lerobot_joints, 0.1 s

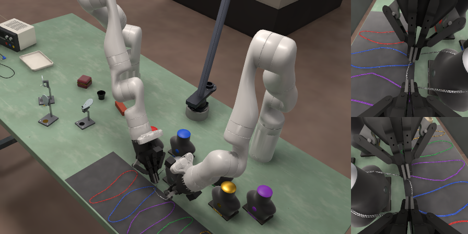R joints 18 47 -28 112 -5 -4 41, 452 84 52, 20 53 -83, 93 -36 -1, 1. L joints 0 44 1 109 -52 46 140, 472 163 52, -7 -55 -83, -99 11 1, 1. Camera 1208 551 1039, -68 -37 -63, -54 84 9
{"right_j1.pos": 18.0, "right_j2.pos": 46.9, "right_j3.pos": -28.0, "right_j4.pos": 111.9, "right_j5.pos": -5.2, "right_j6.pos": -3.9, "right_j7.pos": 41.2, "right_grip.pos": 1, "left_j1.pos": -0.3, "left_j2.pos": 43.7, "left_j3.pos": 0.6, "left_j4.pos": 109.3, "left_j5.pos": -51.5, "left_j6.pos": 45.7, "left_j7.pos": 140.2, "left_grip.pos": 2}

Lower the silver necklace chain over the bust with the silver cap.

{"right_j1.pos": 18.1, "right_j2.pos": 47.0, "right_j3.pos": -27.9, "right_j4.pos": 111.9, "right_j5.pos": -5.2, "right_j6.pos": -4.0, "right_j7.pos": 41.2, "right_grip.pos": 0, "left_j1.pos": -0.3, "left_j2.pos": 43.8, "left_j3.pos": 0.6, "left_j4.pos": 109.3, "left_j5.pos": -51.6, "left_j6.pos": 45.5, "left_j7.pos": 140.3, "left_grip.pos": 0}
